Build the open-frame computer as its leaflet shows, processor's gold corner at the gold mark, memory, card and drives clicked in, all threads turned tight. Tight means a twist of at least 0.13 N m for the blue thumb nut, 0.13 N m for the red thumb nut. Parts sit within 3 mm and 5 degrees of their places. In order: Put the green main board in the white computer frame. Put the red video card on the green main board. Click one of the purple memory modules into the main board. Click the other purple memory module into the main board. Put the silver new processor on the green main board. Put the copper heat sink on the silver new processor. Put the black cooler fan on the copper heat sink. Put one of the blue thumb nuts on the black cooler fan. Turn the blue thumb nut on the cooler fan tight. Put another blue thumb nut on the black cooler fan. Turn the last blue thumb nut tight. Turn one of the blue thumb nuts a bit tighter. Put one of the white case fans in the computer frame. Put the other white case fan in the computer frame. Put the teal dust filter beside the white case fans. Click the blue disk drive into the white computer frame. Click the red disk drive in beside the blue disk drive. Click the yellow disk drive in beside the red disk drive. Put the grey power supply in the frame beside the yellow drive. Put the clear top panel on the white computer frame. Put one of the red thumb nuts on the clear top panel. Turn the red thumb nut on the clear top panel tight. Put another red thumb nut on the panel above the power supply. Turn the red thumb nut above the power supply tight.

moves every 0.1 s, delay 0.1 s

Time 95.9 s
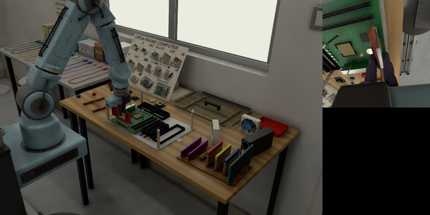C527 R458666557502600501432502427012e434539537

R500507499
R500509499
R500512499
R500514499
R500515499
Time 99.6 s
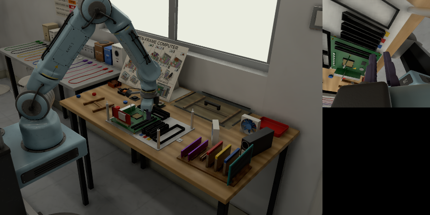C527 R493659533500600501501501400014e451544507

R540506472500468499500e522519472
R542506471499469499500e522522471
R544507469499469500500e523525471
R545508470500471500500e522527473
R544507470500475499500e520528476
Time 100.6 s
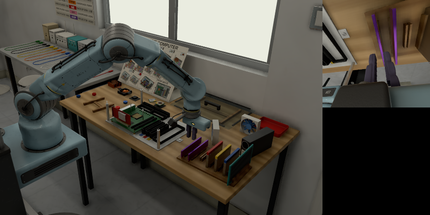C527 R530665507500600500576500435014e469565486

hold
hold
hold
R500507500500499500500
R500515499
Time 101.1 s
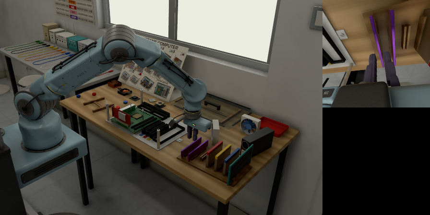C527 R531667507500600500576500435014e469566486

R500517499
R500514500
R501511499500500499500
R502508498
R501504499
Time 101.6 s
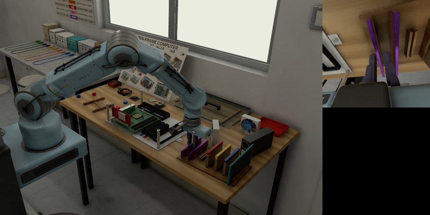C527 R531674506501600500576499435014e472570486

R501501500
hold
R500500500500500500486
hold
hold
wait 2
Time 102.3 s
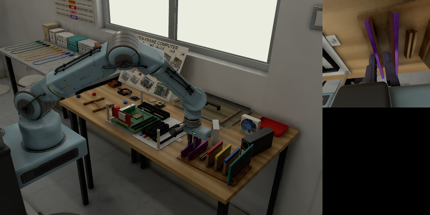C527 R531674506501600500576499435011e472570486

hold
hold
hold
hold
hold
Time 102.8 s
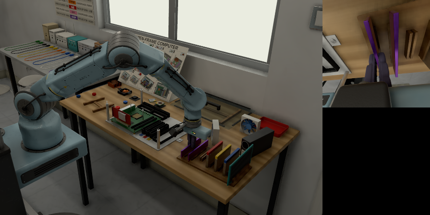C527 R531674506501600500576499435005e472570486

R500490500
R500478501
R498465502
R495457505
R487452512
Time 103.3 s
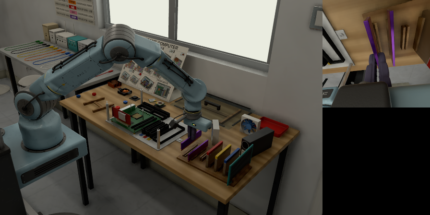C527 R530660507501600500576499435005e467562487

R479454521e475468508
R470468530e476471511
R463483537500501501500e478475516
R459497541
R459505542500501500500
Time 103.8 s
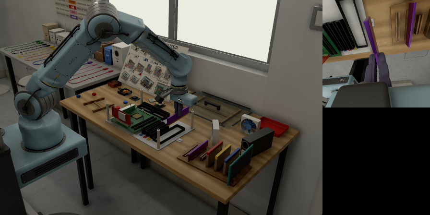C527 R514646524501600500575499434005e454547494

R459508542501502500500
R459509542
R459509542500501500500
R460509541500501500500
R460511540e493496525
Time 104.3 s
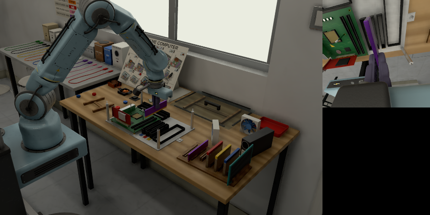C527 R491651547501600501574500432005e448541509

R464514536500501500500e497500525
R477522524
R489529511
R497529503
R499525501
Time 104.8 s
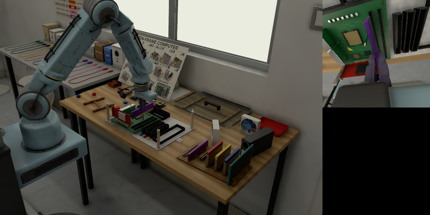C527 R480663558501600501573500432005e451546520

R500518500
R500510500
hold
hold
hold
R500501500
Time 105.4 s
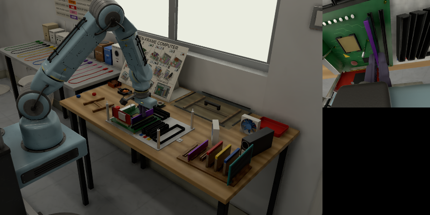C527 R480668559501600501573500432005e454548522

R501504500
R500505500
R500505500
R500506500
R500506500
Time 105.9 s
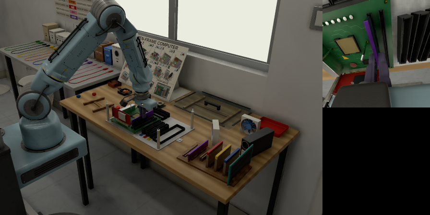C527 R480671558501600501573500432005e455550524

R500506500
R500508500
R500511500
R500513500
R500515500
